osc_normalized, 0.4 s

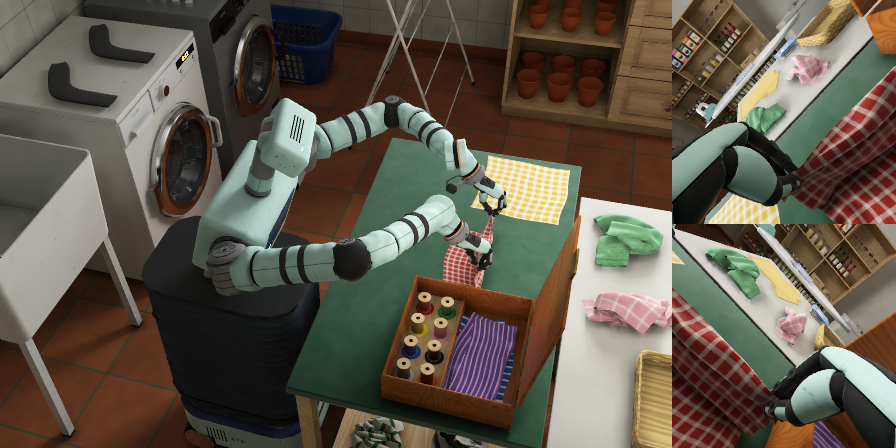R 673 50 104, 8 1 -100, 100 0 8, 0, tips 14 30 105, 19 40 105, 6 41 106. L 673 249 106, 9 0 -100, -100 0 -9, 0, tips 13 -34 103, 17 -45 105, 4 -43 104. Base. Camera 800 -1304 1550, -25 67 -69, 95 30 -5

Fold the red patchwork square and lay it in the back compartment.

[0.252, -0.005, -0.040, -0.002, -0.138, -0.001, 1.00, 0.000, 0.000, 0.000, 0.000, 0.000, 0.000, 0.000, 0.000, 0.000, 0.253, 0.004, -0.045, -0.004, -0.138, -0.001, 1.00, 0.000, 0.000, 0.000, 0.000, 0.000, 0.000, 0.000, 0.000, 0.000, 0.000, 0.000, 0.000]
